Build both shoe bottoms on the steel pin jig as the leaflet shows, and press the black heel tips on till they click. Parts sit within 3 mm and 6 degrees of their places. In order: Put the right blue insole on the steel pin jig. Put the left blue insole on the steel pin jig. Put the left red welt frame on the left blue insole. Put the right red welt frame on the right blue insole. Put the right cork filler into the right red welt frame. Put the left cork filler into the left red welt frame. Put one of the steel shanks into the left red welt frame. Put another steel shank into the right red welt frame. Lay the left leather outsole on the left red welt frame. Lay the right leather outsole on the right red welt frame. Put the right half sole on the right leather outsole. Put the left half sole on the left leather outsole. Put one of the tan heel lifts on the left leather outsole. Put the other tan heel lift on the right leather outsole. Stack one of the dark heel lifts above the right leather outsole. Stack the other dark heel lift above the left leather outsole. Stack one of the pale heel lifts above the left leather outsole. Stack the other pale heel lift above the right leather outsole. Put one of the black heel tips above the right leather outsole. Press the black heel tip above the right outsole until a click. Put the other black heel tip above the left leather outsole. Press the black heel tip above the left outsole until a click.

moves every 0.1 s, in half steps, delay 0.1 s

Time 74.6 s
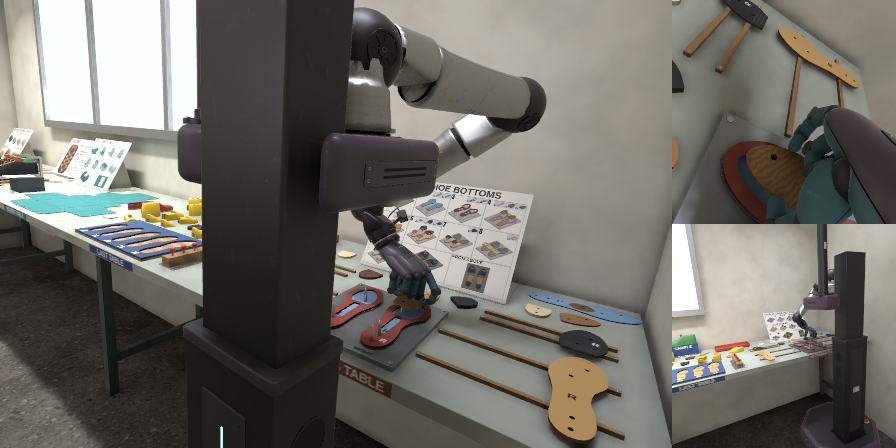C513 R547585442510600501572494431031t516516608i516578608m506545563r490543555l478542551e581479432

hold
R498502498501500496500
R498504498502500492500
R498508498
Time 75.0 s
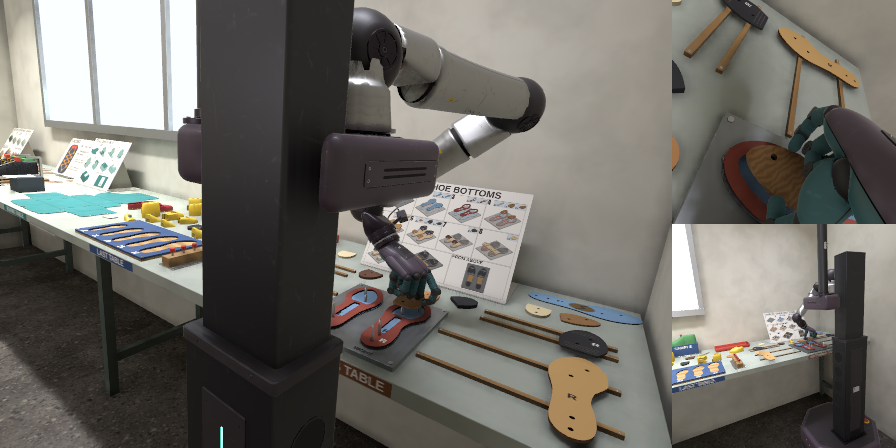C513 R547585442511599501572493431031t516516608i516578608m506545563r490543555l478542551e580480433

R500508498
R500510498
R500510498
hold
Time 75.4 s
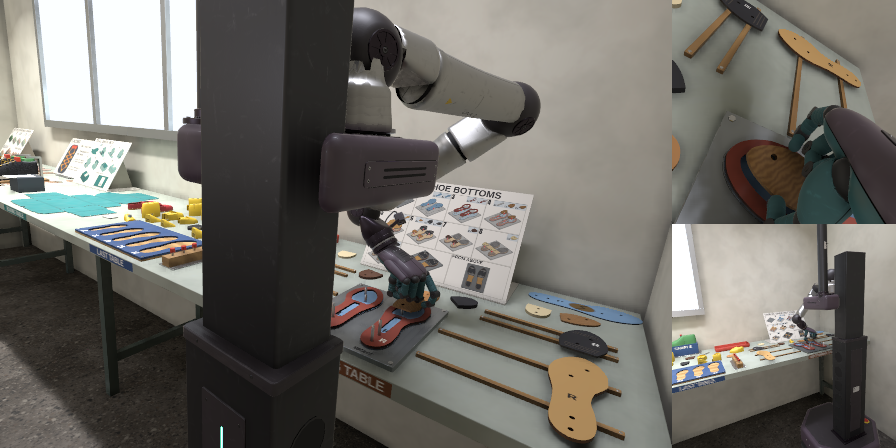C513 R547587442513599502572492431031t516516608i516578608m506545563r490543555l478542551e579481434

hold
hold
R498502498t501506499
Rr500500501
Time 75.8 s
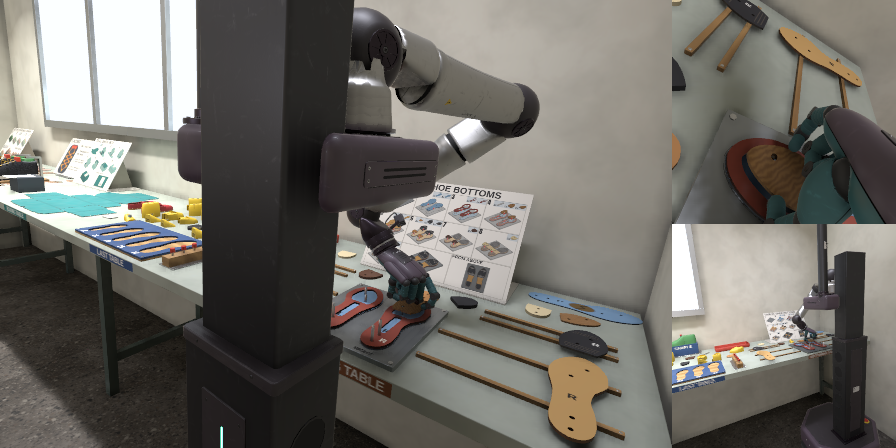C513 R547587442513599502572492431031t516516608i516578608m506545563r490543555l478542551e579482434

Rt500502500i500498500r500500501
R500498500t499498502i500501502r500500499
R500494500t499496505i499503505r500500499
R500488498i499503505
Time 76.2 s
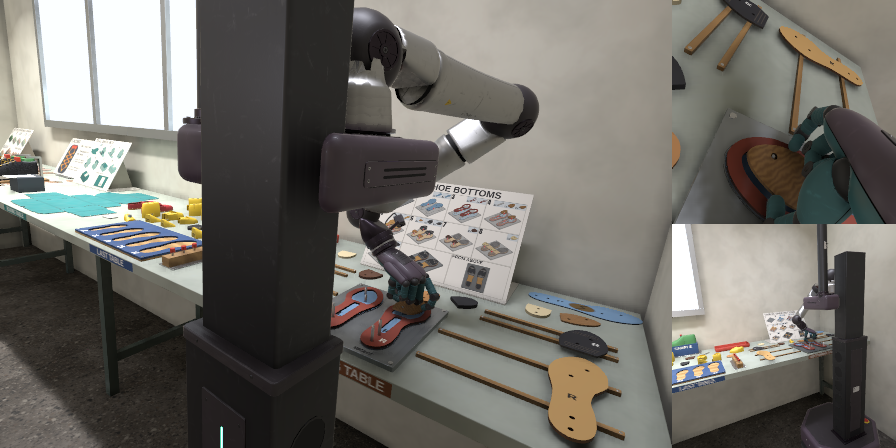C513 R547587442513599502572492431033t515514610i516579611m506545563r490543555l478542550e579482434

R494468491t500497503i500503504m500499503r500499502l500499502e506484493
R488448481m500498507r500498506l500498505e511472488
R477446465i500501501m500498507r500499504l500499504e511474488
R471460455m500499507r500499507l501499506e506488493
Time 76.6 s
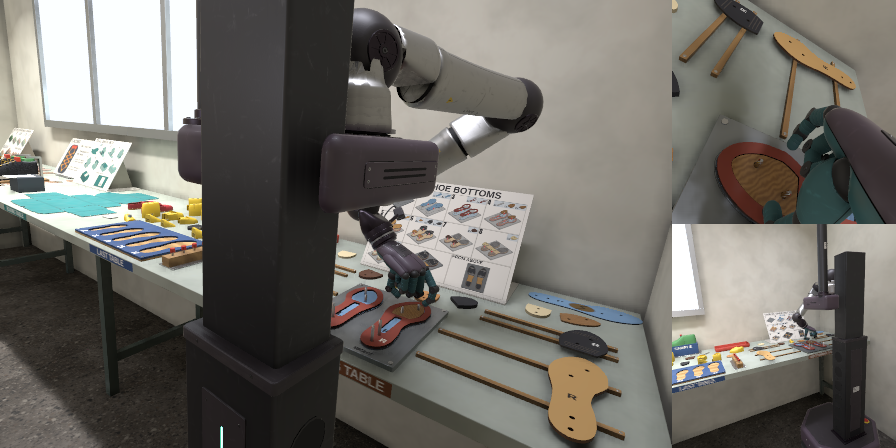C513 R545580440513599502572492431037t515511613i515582615m506543569r490541560l478540554e580478432

R475480462m500500505e503500496
R486492479t500499500r500499505l501499504
Rl500500502
Rm500500501l500500501
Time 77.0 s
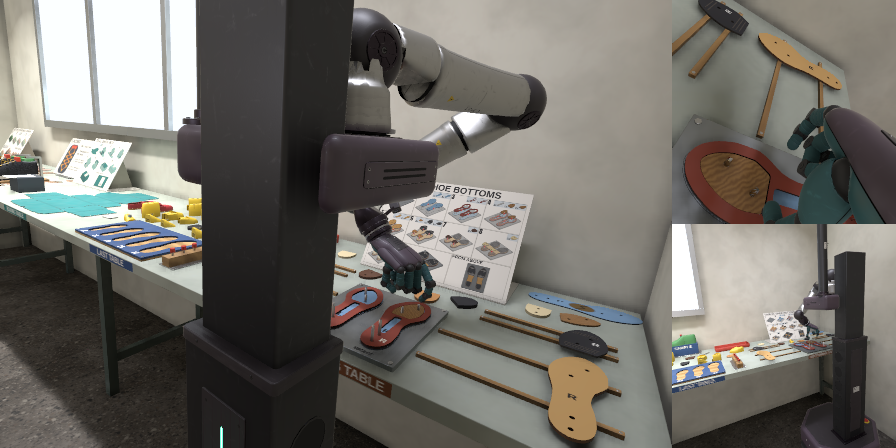C513 R542578435513599502572492431038t516511613i515583615m506543574r490540566l479539559e581478432

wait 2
R515480499500492500500
R534464503498480500500t500499502i500501501
R570464508498458500500
R599480515496440499500i500501501
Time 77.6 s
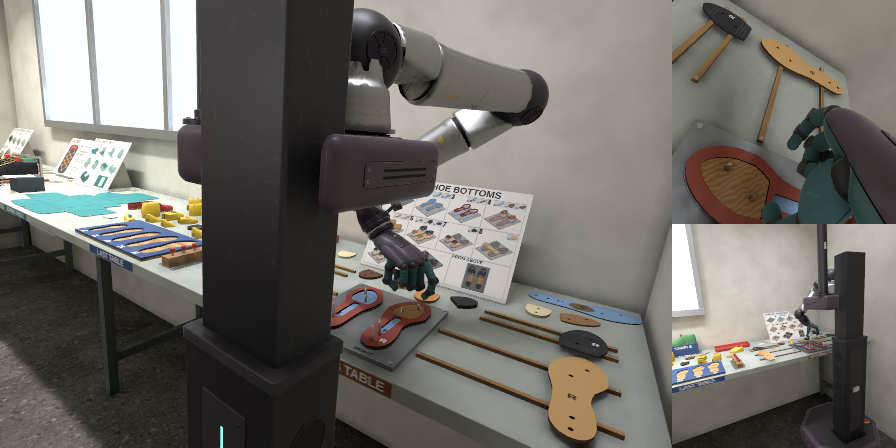C513 R545574436513599502576491436039t515510614i515583615m506543574r490540566l479539559e582471430

R621492517496426499500e513404458
R628496521494422499500e510408451
R631498519494422499500
R631498519496422499500
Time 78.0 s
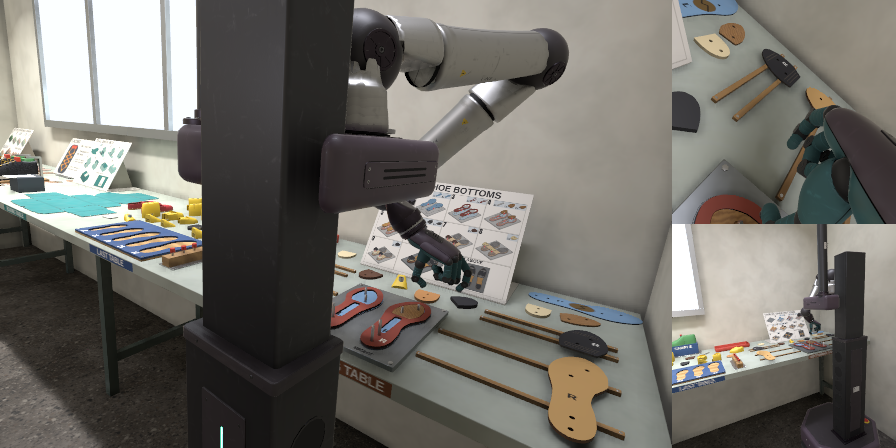C513 R566573439511599505596490474039t516510615i515584616m506543574r490540566l479539559e584455423

R631498519496420499500
R630496521496420499500
R630496521496420499500
R630498521496422501500
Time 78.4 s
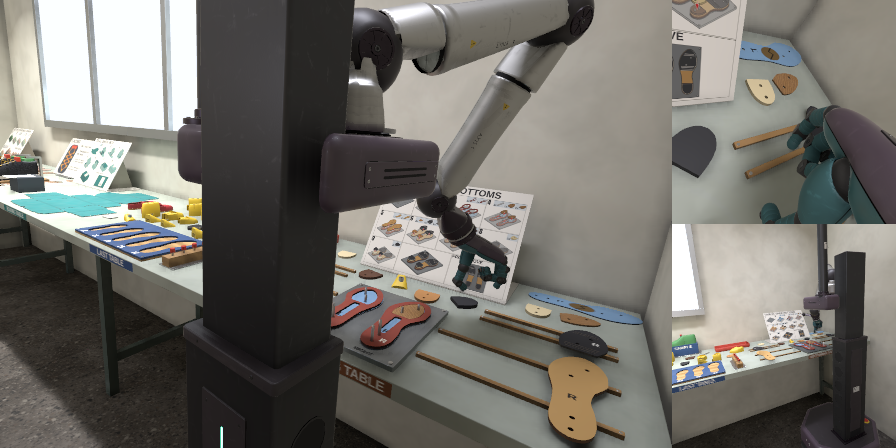C513 R588573444509599507597490520039t516510615i515584616m506543574r490540566l479539559e584442412

R631498519494422501500e512478415
R629498519493420503500
R630498521493420503500
R628500521493420503500
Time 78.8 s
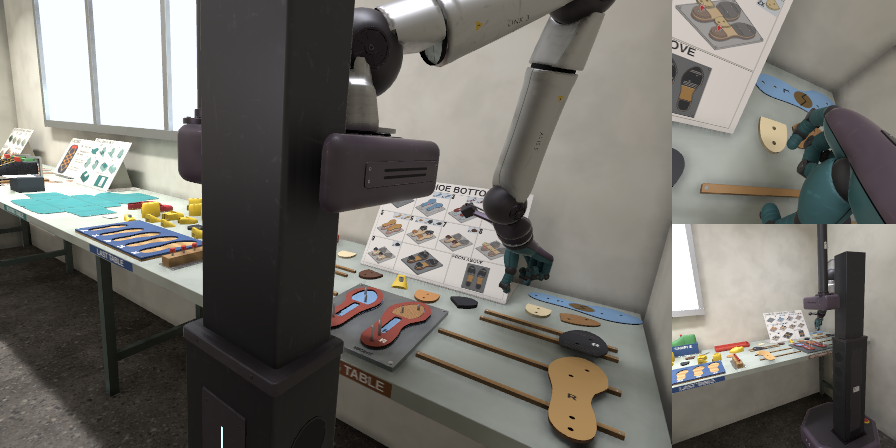C513 R610573448504600506577493563039t516510615i515584616m506543574r490540566l479539559e586440397

R625500518491426502500
R626496512492430500500e516674317
R619502508494438501500
R603518507498444502500
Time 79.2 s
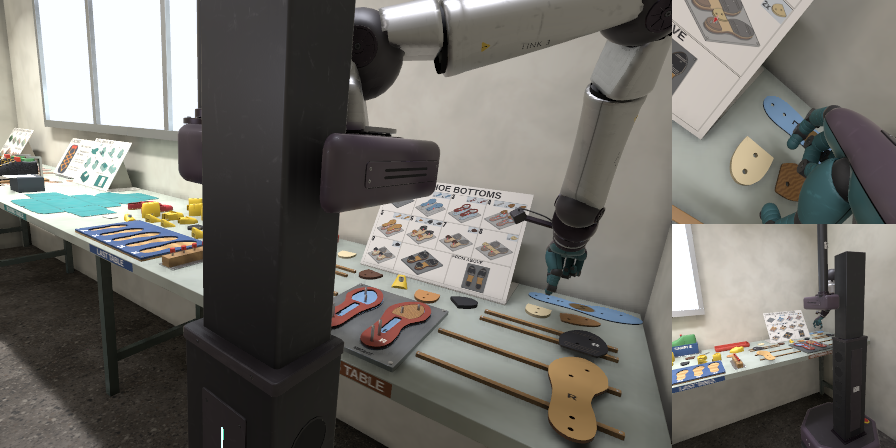C513 R632574452501600501541499591039t516510615i515584616m506543574r490540566l479539559e590465369

R569546504500460502500
R536570501
R510564502500492500500
R502538502
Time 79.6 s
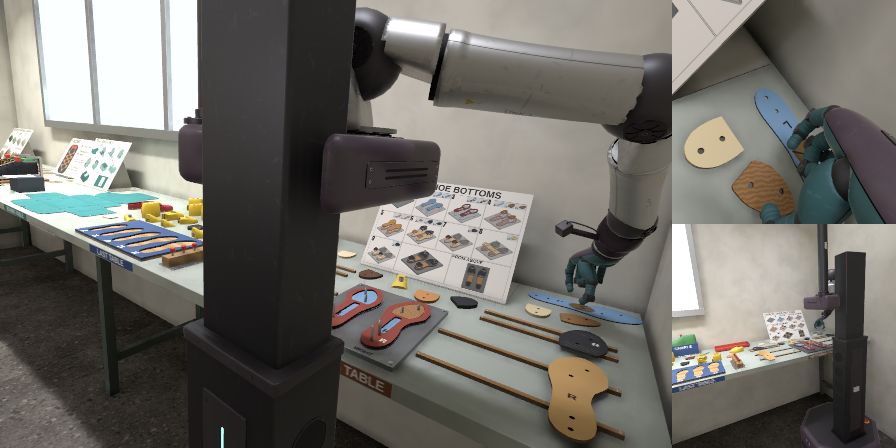C513 R644582452500600500521500598039t516510615i515584616m506543574r490540566l479539559e589486370

R498514502
R498502500
hold
hold
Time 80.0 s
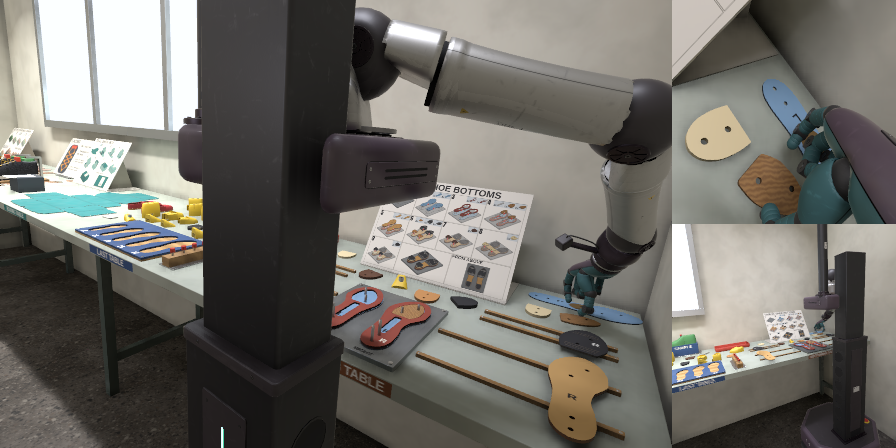C513 R644585453500600500520500598039t516510615i515584616m506543574r490540566l479539559e589488370

hold
hold
R498496502
hold
R498496502
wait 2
R503514496500506500500
R507532495500510500500
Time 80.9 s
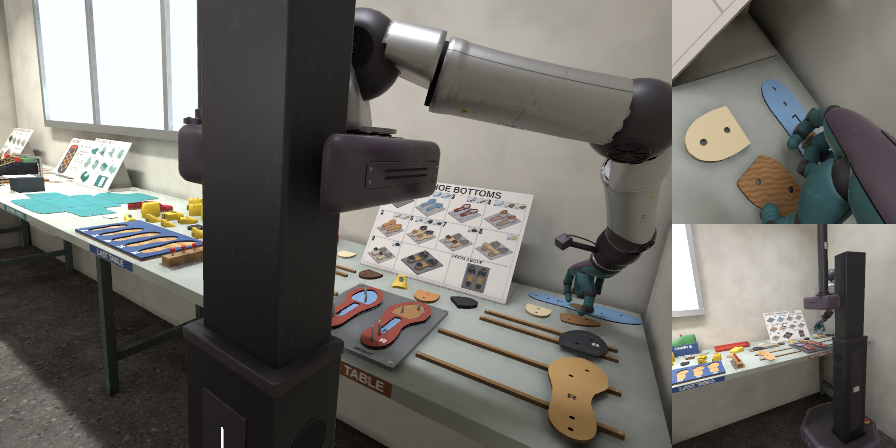C513 R644585453500600500520500598039t516510615i515584616m506543574r490540566l479539559e589488371

R505542495
R500538498
R498528500
R498520500
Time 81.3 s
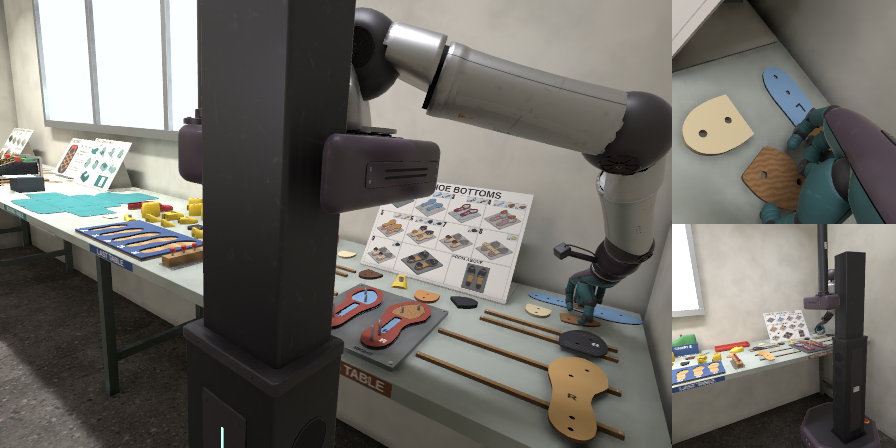C513 R645592452499600500524500597039t516510615i515584616m506543574r490540566l479539559e588493372

hold
Rt500504497i501496493
Rt500507493i500495493
Ri500495493
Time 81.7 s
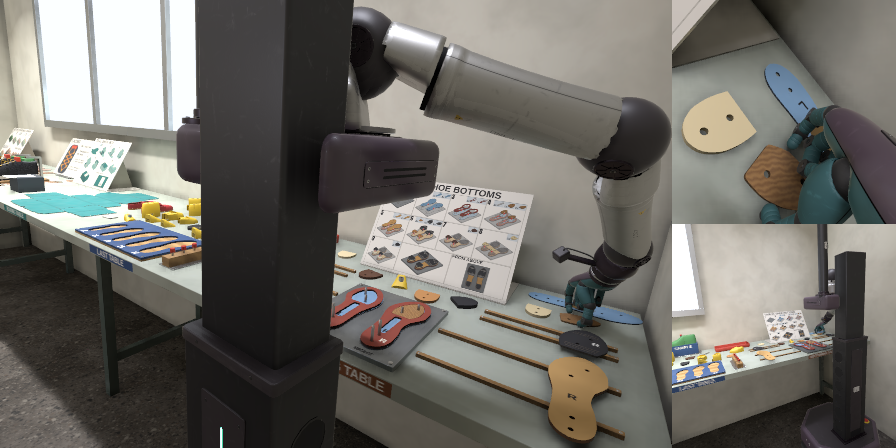C513 R645593452500600499525501597037t516510613i516581612m506543574r490540566l479539559e588494373

R498506502t500505495i500495497
Rt499499501i500499500
Rt499501503i500497501m500500499r500500499l500500499
Rt499502502i500496500m500500497r500500497l500500497
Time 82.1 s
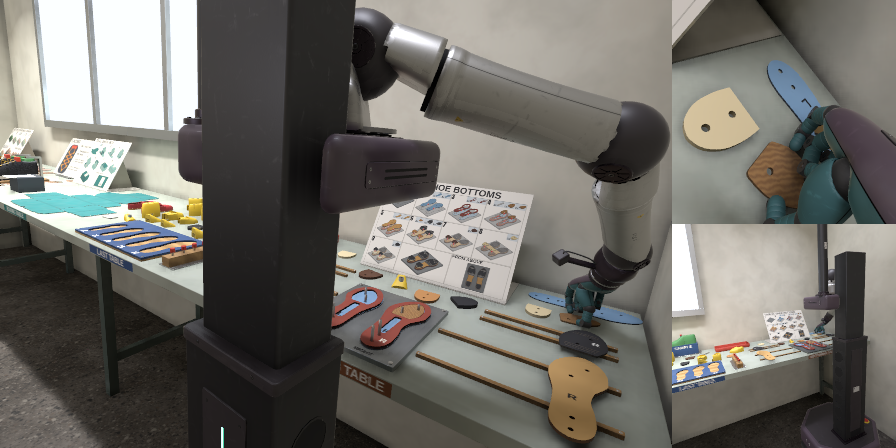C513 R645594452500600500524500597031t516515608i516578608m506543574r490540566l479539559e588494373

Rt501504500i501496499
Rt501504499m500500497r500500497
Rm500500497r500500497l501501498
Rm500500497l501501498
hold
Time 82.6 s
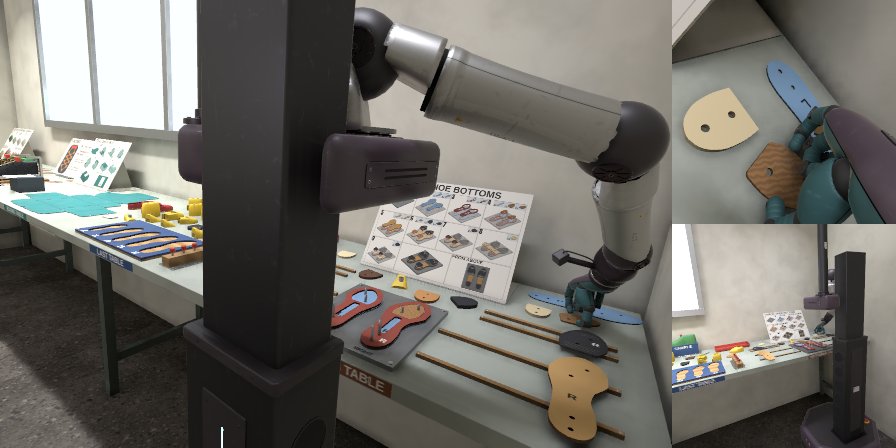C513 R645594452500600500524500597031t516515609i516578608m506543569r490540561l479540555e588494373

Ri500496499m500501498r500501499l500501498
hold
hold
Rm500500499r499501499
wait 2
R496484497
R496462497
R496428499
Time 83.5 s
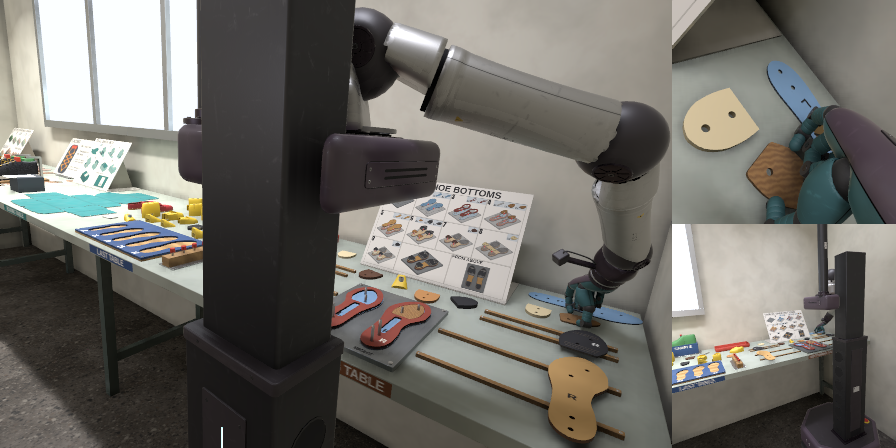C513 R645593452500600500524500597031t516515609i516578608m506544566r490541559l479541553e589492372

R492402500t501505499i501495499m500500499r500501499e508426471
R467400501500492500500m500500498r500501498l500500499e503418464
R436414501500480500500m500501497l500501498e497430456
R402444502500468500500t500506498r500501498
